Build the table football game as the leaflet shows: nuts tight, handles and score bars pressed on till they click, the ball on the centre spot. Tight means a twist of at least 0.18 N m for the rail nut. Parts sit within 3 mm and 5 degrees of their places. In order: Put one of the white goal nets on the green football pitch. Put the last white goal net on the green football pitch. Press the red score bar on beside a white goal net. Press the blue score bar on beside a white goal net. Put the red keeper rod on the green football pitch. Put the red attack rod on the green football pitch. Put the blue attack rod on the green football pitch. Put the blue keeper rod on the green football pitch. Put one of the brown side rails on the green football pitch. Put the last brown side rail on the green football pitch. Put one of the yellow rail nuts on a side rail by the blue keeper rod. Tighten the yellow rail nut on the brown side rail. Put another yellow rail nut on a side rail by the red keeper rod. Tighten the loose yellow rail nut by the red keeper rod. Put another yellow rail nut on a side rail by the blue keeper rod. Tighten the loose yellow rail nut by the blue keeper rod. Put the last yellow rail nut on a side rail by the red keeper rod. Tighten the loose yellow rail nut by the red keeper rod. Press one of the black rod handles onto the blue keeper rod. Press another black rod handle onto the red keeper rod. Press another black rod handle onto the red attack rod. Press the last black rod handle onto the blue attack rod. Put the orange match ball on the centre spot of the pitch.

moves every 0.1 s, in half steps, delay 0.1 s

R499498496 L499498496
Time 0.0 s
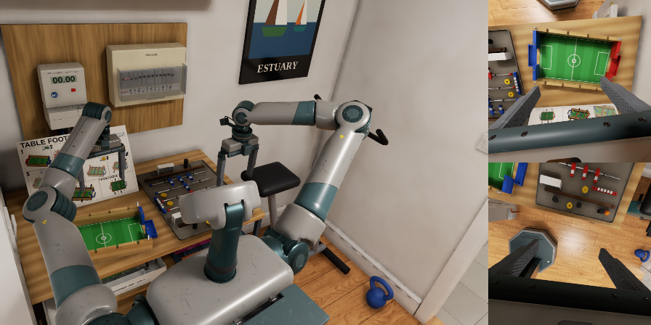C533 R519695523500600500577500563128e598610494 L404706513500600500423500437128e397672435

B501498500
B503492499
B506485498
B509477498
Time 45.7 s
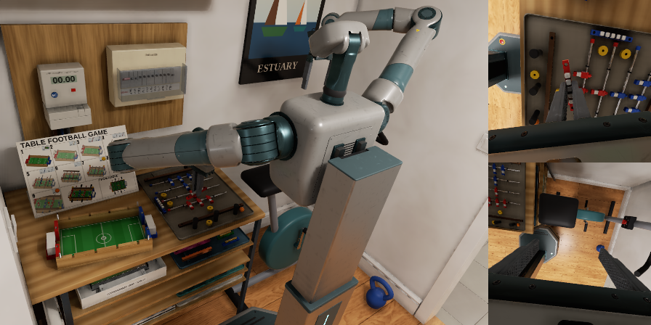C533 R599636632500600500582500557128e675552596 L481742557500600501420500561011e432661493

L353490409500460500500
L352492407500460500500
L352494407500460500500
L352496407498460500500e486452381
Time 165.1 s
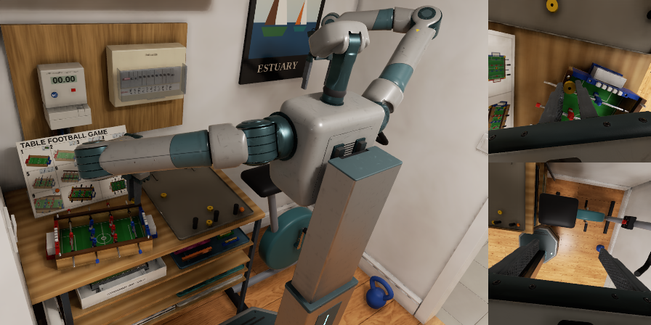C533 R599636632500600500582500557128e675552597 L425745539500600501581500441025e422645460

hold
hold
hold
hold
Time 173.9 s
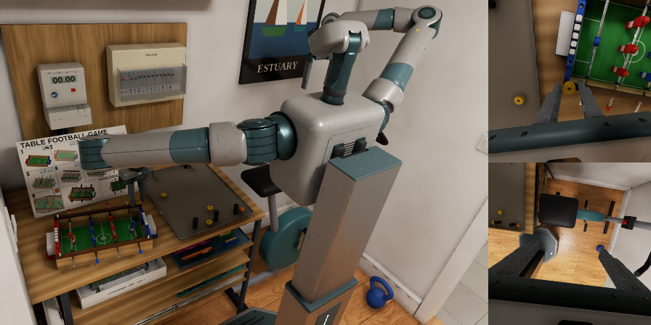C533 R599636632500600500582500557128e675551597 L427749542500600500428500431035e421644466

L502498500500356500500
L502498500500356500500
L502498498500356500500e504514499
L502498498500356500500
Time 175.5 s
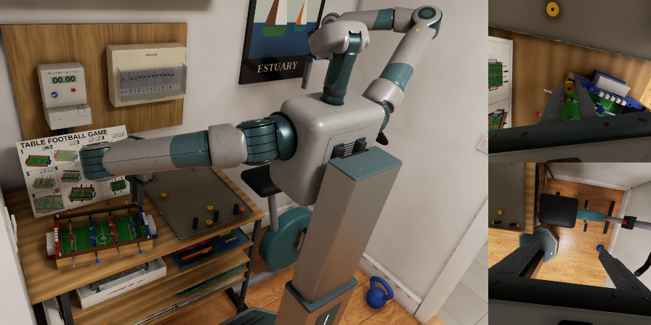C533 R599636632500600500582500557128e675551597 L427749542500600500581499442024e423649464

L502498500500568500500
L502498500500608500500
L502498500500632500500
L502498498500640500500e498486510
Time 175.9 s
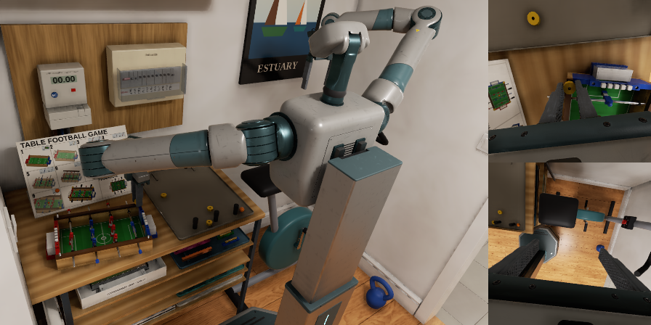C533 R599636632500600500582500557128e675552597 L427749542500600500554500416024e422648465

L502498498500642500500
L502498498500644500500
L502498498500644500500e497488509
L502498498500644500500
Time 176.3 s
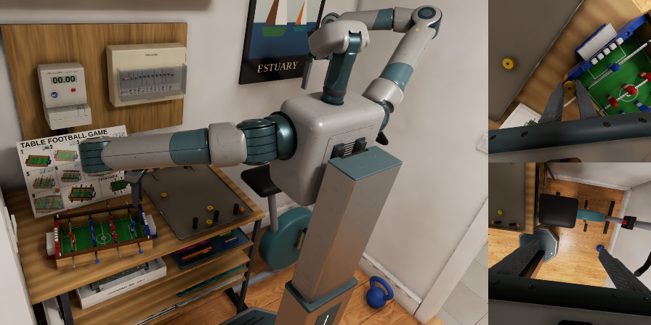C533 R599636632500600500582500557128e675551597 L427749543500600500476500403024e422645466

L502498498500644500500e496482513
L502498498500644500500
L502498498500644500500
L502498498500644500500
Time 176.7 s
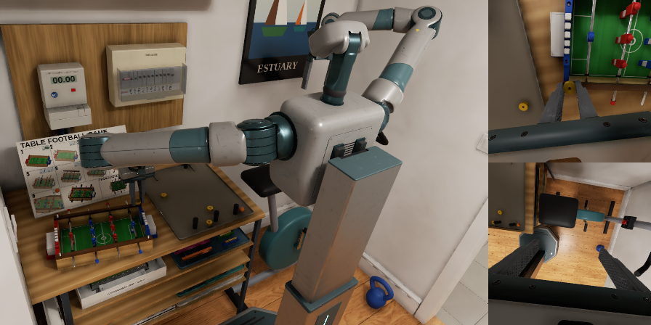C533 R599636632500600500582500557128e675552597 L427750543500600500413500451024e421643467

L502498498500644500500e498486512
L502498498500644500500
L502498498500644500500
L502498498500644500500
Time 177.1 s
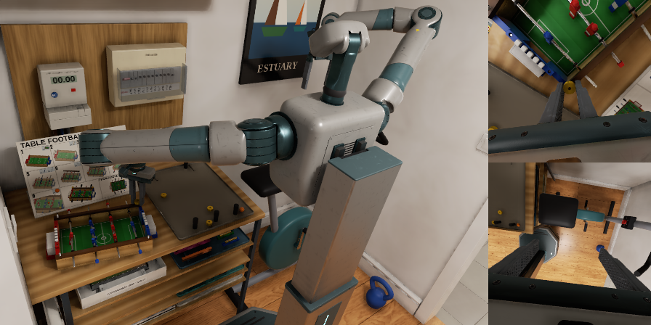C533 R599636632500600500582500557128e675551597 L427750543500600500405500530024e421641468

L502498498500644500500e498486512
L500498498500644500500
L500498498500644500500
L500498498500644500500
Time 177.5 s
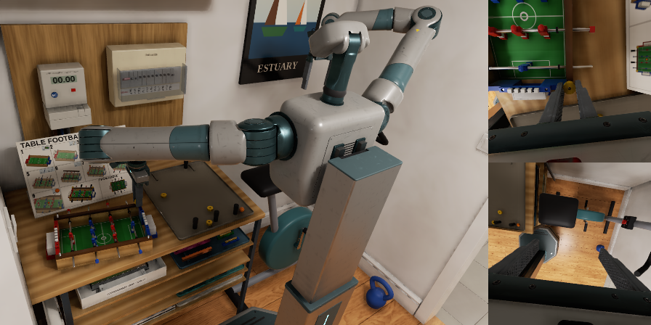C533 R599636632500600500582500557128e675552597 L427750543500600500456500590024e421639469

L500498498500644500500
L500498498500644500500e500490510
L500498498500644500500
L500498498500644500500e498482516
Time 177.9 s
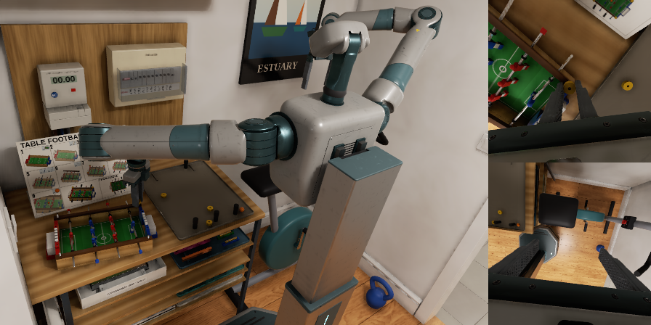C533 R599636632500600500582500557128e675552597 L427750542500600500536500593024e420638470

L500496498500644500500
L500496498500620500500
L500496500500576500500
hold
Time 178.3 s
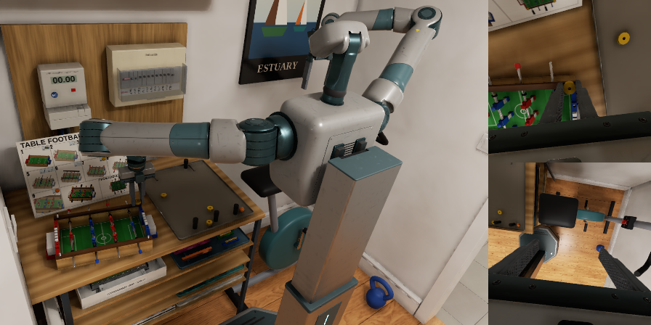C533 R599636632500600500582500557128e675552597 L427750542500600500587500549024e420635471

hold
hold
hold
hold
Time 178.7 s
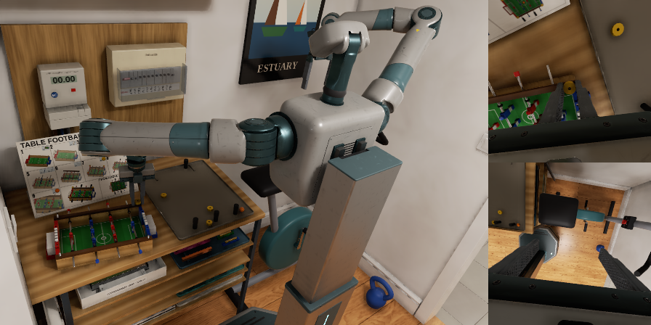C533 R599636632500600500582500557128e675552596 L427750542500600499594500535024e420635472

hold
L500496500502500500514
L500496500500500502511
hold
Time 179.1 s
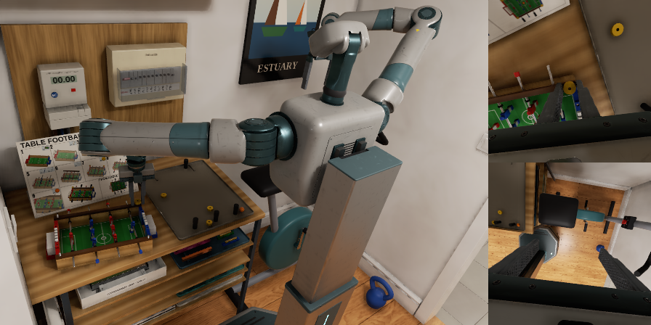C533 R599636632500600500582500557128e675552597 L427749543501600500594500535038e420635472

hold
L502500498500494500500
L502500498500458500500
L502500498500414500500
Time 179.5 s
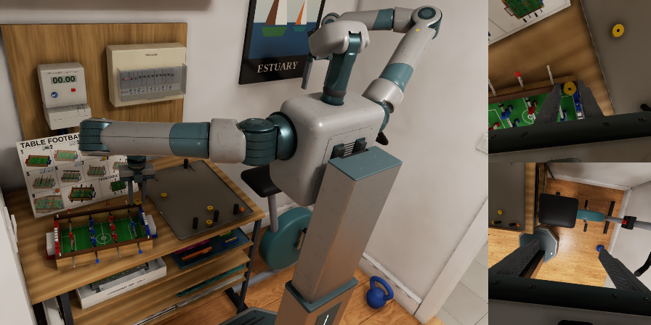C533 R599636632500600500582500557128e675552597 L427749543500600500593500537035e420635472

L502498498500380500500e501510496
L502498498500364500500
L502498498500360500500
L502498498500358500500e502510498
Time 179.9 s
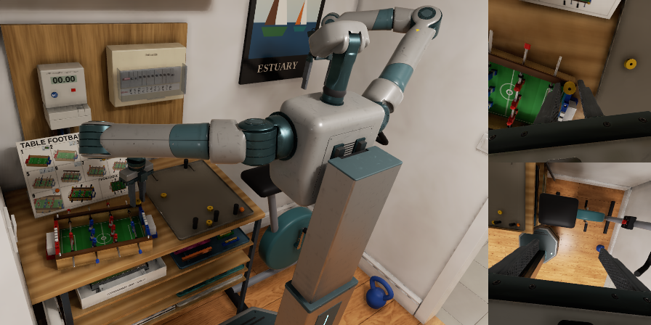C533 R599636632500600500582500557128e675552597 L427749542500600500552500586035e420636471

L502498498500356500500
L502496500500356502500
L502498498500356500500
L502498498500356500500e502512500
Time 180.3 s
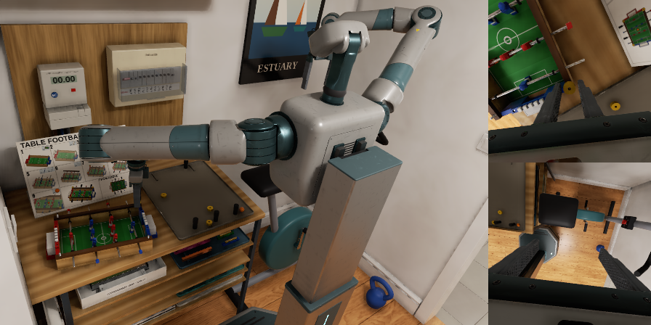C533 R599636632500600500582500557128e675551597 L427749543500600500473500596035e420638469

L500498498500356500500
L500498498500356500500
L502498498500356500500e502512500
L502498498498356500500
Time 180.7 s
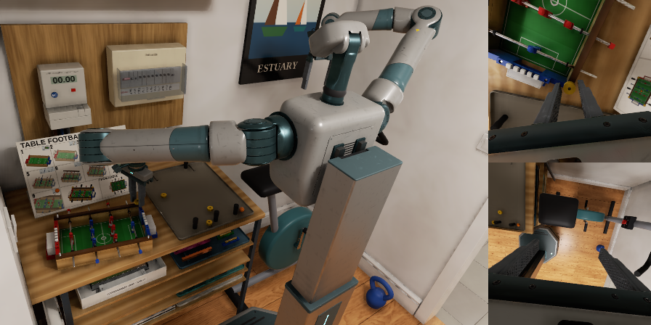C533 R599636632500600500582500557128e675551597 L427749542500600500412500547035e421640468

L502498500500356500500
L502498500500356500500
L502500498500356500500e502510500
L500498498500356500500
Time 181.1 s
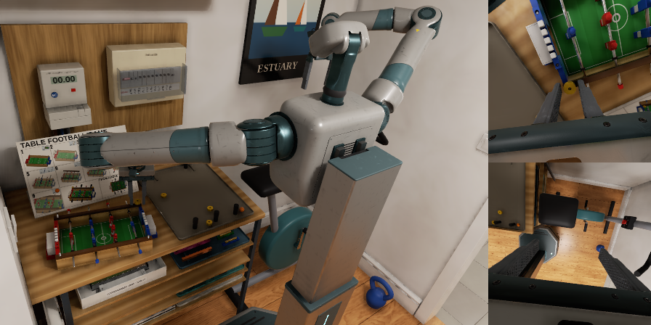C533 R599636632500600500582500557128e675552596 L427749543500600500405500467035e421642467

L500498498500356500500
L502498498500356500500
L502498498500356500500e504514497
L502498500500356500500
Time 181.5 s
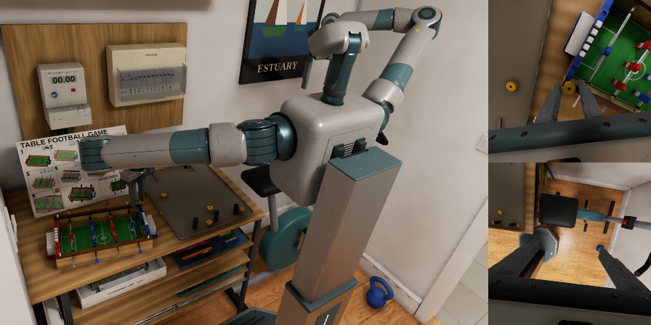C533 R599636632500600500582500557128e675552596 L427749542500600500459500409035e421644466

L502498498500356500500
L502498500500356500500e504514499
L502498498500356500500
L502500498500362500500
